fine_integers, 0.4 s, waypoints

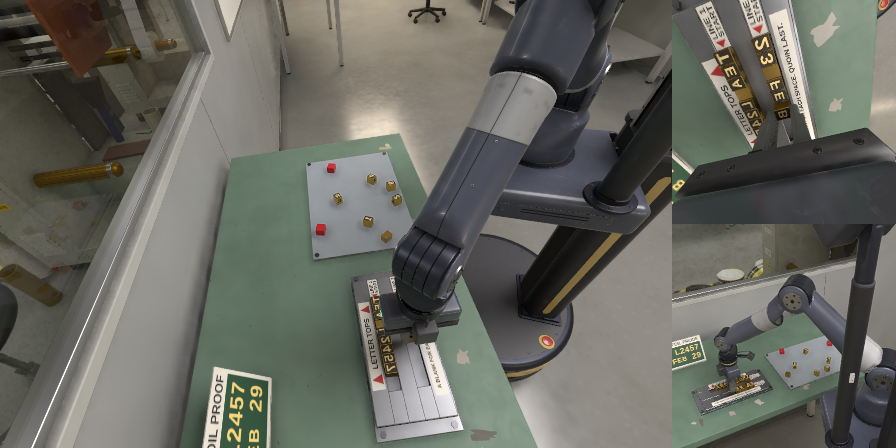R 267 505 45, -1 0 -100, -91 -40 1, 20. Base. Camera 280 733 594, 27 -60 -75, -95 -30 -10
26670,50500,4500,26287,-17138,-138,1996,0,0,0

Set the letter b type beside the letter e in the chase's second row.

26680,50411,3031,26288,-17141,-139,0,1,-11,0
